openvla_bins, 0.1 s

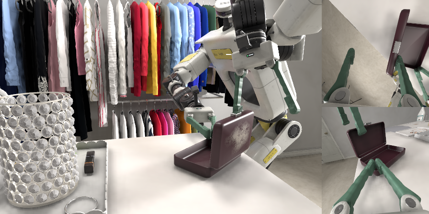R 153 81 723, 12 37 -92, -99 3 -12, 0. L 244 14 561, 10 99 -12, -70 15 70, 120. Camera 1193, 0 -98 -22

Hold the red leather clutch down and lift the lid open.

128 128 128 128 128 128 3 132 130 125 128 128 128 246
